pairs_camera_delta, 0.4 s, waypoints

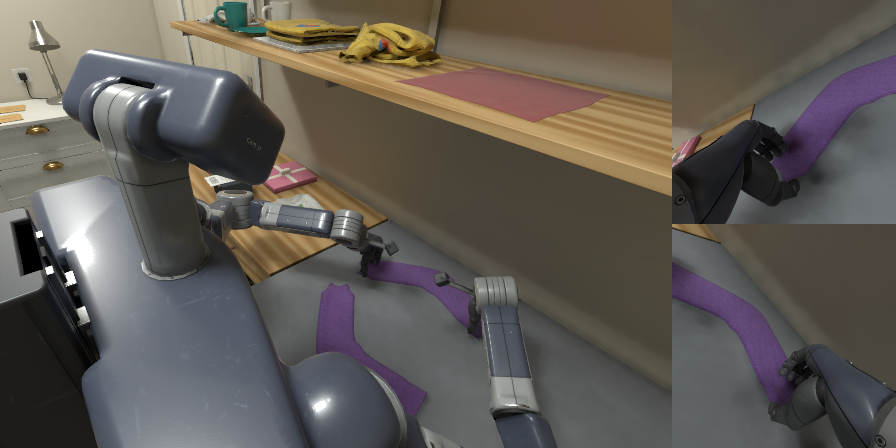R 330 230 860, -1 80 60, 51 -51 69, 42, tips 15 19 124, 21 75 125, 4 76 125, -12 76 122, -27 78 109. L 94 119 1006, -1 80 60, -51 52 -69, 42, tips 15 -18 124, 21 -75 125, 4 -75 125, -12 -76 122, -27 -78 109. Base. Camera 1495, 4 -82 -57

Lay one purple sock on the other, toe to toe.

R: position x=-1 y=+16 z=+11 grip=+1 thumb thumb_x=+0 thumb_y=+0 thumb_z=+0 index index_x=+0 index_y=+0 index_z=+0 middle middle_x=+0 middle_y=+0 middle_z=+0 ring ring_x=+0 ring_y=+0 ring_z=+0 little little_x=+0 little_y=+0 little_z=+0 | L: position x=+0 y=+13 z=+9 grip=+1 thumb thumb_x=+0 thumb_y=+0 thumb_z=+0 index index_x=+0 index_y=-1 index_z=+0 middle middle_x=+0 middle_y=+0 middle_z=+0 ring ring_x=+0 ring_y=+0 ring_z=+0 little little_x=+0 little_y=+0 little_z=+0 | base forward=+0 left=+0 turn_left=+0.0
